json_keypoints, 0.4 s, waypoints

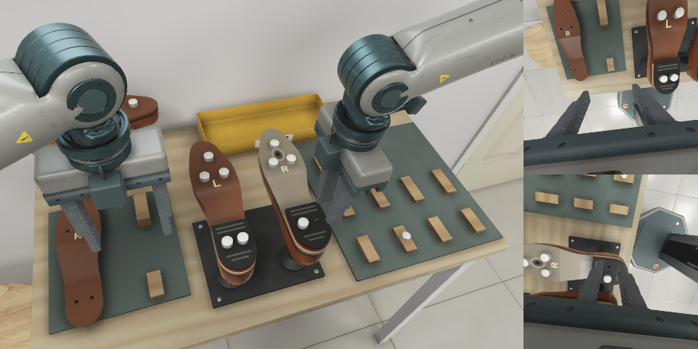R 411 71 216, 0 -1 -100, -99 -17 0, 30. L 368 373 257, 0 -1 -100, 18 -98 0, 83. Base. Camera 77 268 736, 61 -14 -78, -14 -99 7
{"right": {"points": [410.7, 72.1, 335.7, 435.4, 75.6, 215.7, 386.3, 67.0, 215.7]}, "left": {"points": [368.3, 374.1, 376.6, 377.0, 322.6, 256.8, 358.8, 424.3, 256.3]}, "base": [0.0, 0.0, 0.000]}

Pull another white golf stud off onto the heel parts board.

{"right": {"points": [405.2, 108.7, 312.6, 430.0, 113.2, 192.7, 380.9, 104.6, 192.6]}, "left": {"points": [368.2, 373.6, 376.8, 376.9, 322.0, 257.1, 358.7, 423.7, 256.6]}, "base": [0.1, 0.0, 0.000]}
